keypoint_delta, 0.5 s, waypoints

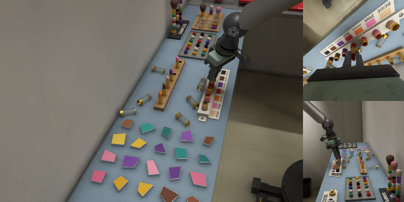R 197 621 871, -18 96 21, -75 0 -66, 12. Base. Camera 689, -2 64 77, 100 3 0

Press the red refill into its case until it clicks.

R482486519546509472523509452 B500500500
